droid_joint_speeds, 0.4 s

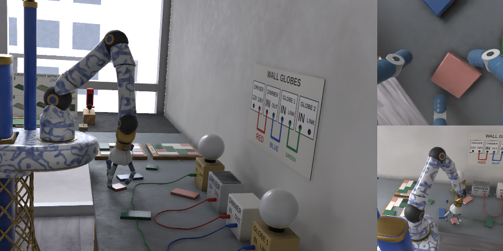R joints 20 38 -25 128 35 36 -14, 288 -182 31, -12 22 -97, 48 -84 -25, 74, tips 0 -45 147, 39 23 147, -39 23 147. Torso joints 581. Base. Camera 114 -1829 638, 26 94 -22, 97 -25 8

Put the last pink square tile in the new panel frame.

[0.00, 0.01, 0.01, 0.00, 0.01, 0.00, 0.00, 0.56, 0.000, 0.000, 0.000, -0.026, -0.014, 0.002, 0.026, -0.013, 0.003, 0.000, 0.000, 0.000, 0.000]
